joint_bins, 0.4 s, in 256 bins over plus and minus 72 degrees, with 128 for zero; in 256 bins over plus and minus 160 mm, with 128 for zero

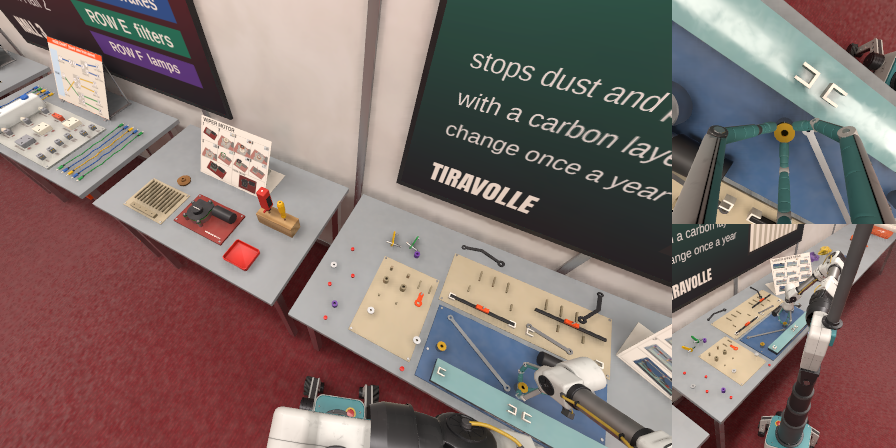R joints 37 103 -89 116 74 -40 -53, 228 -609 33, 0 -1 -100, 29 96 -1, 26, tips 0 -19 199, 18 10 199, -17 10 199. Torso joints 480. Base. Camera 44 -4 1183, 55 8 -83, 13 -99 -1

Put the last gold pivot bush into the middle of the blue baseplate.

128 128 128 128 128 128 128 17 128 128 128 129 128 129 129 128 128 128 128 128 128
